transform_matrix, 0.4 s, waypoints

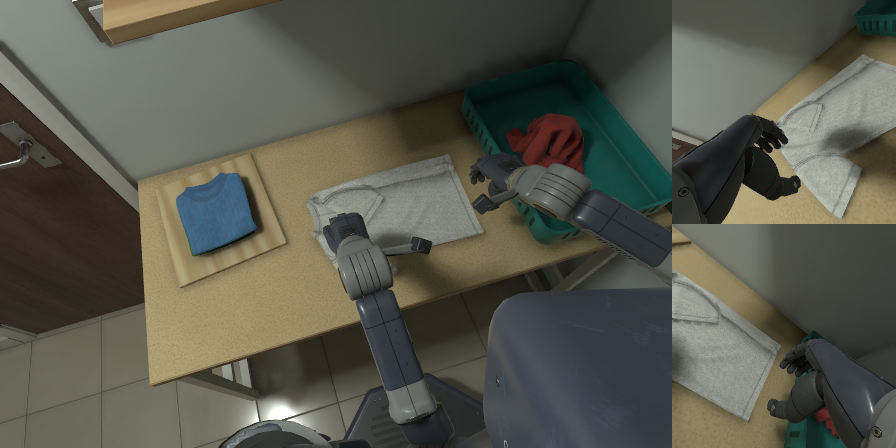R 486 -236 933, 9 0 -100, 100 0 9, 50, tips 15 14 124, 21 79 126, 4 79 126, -12 80 121, -28 82 109. L 447 54 932, 9 0 -100, -100 0 -9, 52, tips 15 -13 124, 21 -80 125, 4 -80 125, -13 -80 121, -28 -83 110. Base. Camera 111 115 1687, 46 -4 -88, -26 -96 -9
right matrix: 0.005 0.996 0.089 0.486 1.000 -0.005 -0.001 -0.236 -0.001 0.089 -0.996 0.933; gripper: 0.050; thumb: 0.015 0.014 0.124; index: 0.021 0.079 0.126; middle: 0.004 0.079 0.126; ring: -0.012 0.080 0.121; little: -0.028 0.082 0.109
left matrix: -0.004 -0.996 0.088 0.447 -1.000 0.004 0.002 0.054 -0.003 -0.088 -0.996 0.932; gripper: 0.052; thumb: 0.015 -0.013 0.124; index: 0.021 -0.080 0.125; middle: 0.004 -0.080 0.125; ring: -0.013 -0.080 0.121; little: -0.028 -0.083 0.110
base: 0.000 0.000 0.000

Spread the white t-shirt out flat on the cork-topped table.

right matrix: 0.002 0.997 0.081 0.476 1.000 -0.002 0.007 -0.233 0.007 0.081 -0.997 0.913; gripper: 0.048; thumb: 0.015 0.015 0.124; index: 0.021 0.078 0.126; middle: 0.004 0.078 0.126; ring: -0.012 0.078 0.121; little: -0.028 0.081 0.109
left matrix: 0.055 -0.996 0.070 0.426 -0.998 -0.055 0.004 0.054 0.000 -0.070 -0.998 0.912; gripper: 0.046; thumb: 0.015 -0.014 0.124; index: 0.021 -0.078 0.125; middle: 0.004 -0.078 0.125; ring: -0.013 -0.078 0.121; little: -0.028 -0.081 0.110
base: -0.001 0.000 0.000
